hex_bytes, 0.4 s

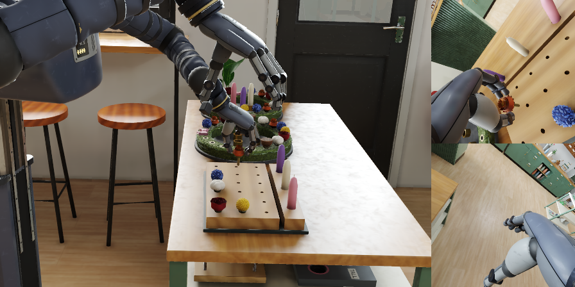R 48 230 846, 0 100 0, 98 0 -18, 96, tips 15 -12 123, 21 106 124, 4 106 125, -13 107 122, -28 104 102. L 82 527 1396, 2 98 21, -100 0 7, 32, tips 15 -22 124, 24 -69 125, 7 -69 125, -9 -40 60, -21 -40 54. Base. Camera 640, 1 34 94, 100 -3 0

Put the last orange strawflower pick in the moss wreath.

8008008008008008000008008008008008008008008008008008008008008008003527246C38C4803BEDD1E8008008008008008008008008007FB7F07D97FB7EF7E8800800800
